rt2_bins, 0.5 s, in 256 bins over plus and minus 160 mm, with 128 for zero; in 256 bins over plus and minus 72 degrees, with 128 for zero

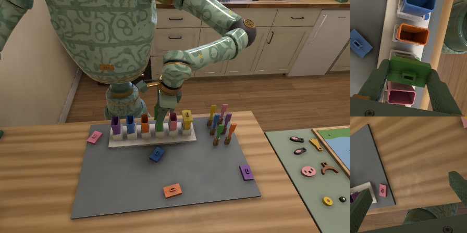R 427 -278 246, 30 37 -88, 0 -92 -39, 110. L 360 221 139, -12 -25 -96, -99 -8 14, 53. Base. Camera 850 251 626, -69 4 -72, 1 100 4

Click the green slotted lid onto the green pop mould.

0 128 128 128 128 128 128 0 127 132 117 128 128 128 147 128 128 128
